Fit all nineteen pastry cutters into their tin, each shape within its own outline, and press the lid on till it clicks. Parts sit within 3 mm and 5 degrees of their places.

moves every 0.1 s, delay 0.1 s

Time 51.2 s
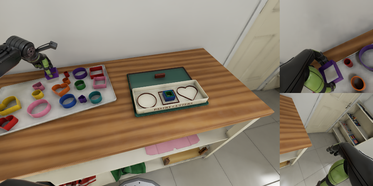C548 R631563285500600500562500579096t515488623i521606624m504606625r487607622l472604602e629548197 L378610384500600500549500413053t515488624i524421625m506420625r491460559l479461554e381564286 E510548

L520485496500507501500
L533495493500512500500t501486499r499499499l500499499e496496495
L546500490500516499500e496496495
L556499488500519499500
L560499488500520500500r500499499l500499499
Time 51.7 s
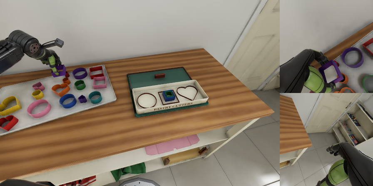C548 R631563285500600500562500579096t515488623i521606624m504606625r487607622l472604602e629548197 L395605381500600500530500405053t515488624i524420625m506420625r490459557l479459552e380561284 E510548

L561499488499521500500
L562500487499521499500
L561500487500521499500r500498499
L561500488500521499500
L560499488500521500500e512501516
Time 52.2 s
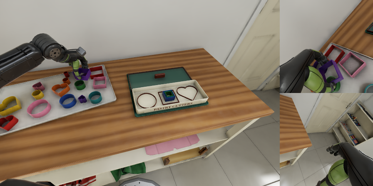C548 R631564285500600500562500579096t515488623i521606624m504606625r487607622l472604602e629548197 L429605374500600500491500400053t515488624i524420625m506420625r490457556l478459551e382563287 E510548

L560499488500521500500
L560499487499521499500
L560500487499521499500
L560500488500521500500
L560499488500521500500
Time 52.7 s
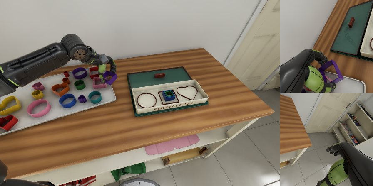C548 R631563285500600500562500579096t515488623i521606624m504606625r487607622l472604602e629548197 L463605368499600500452500412053t515488624i524420625m506420625r490457556l478459551e391565297 E510548

L560499487500521499500
L559499487500520499500e533502522
L560499488500520499500e537501522
L560499488500521499500e541502521
L559500487500521500500e545503519
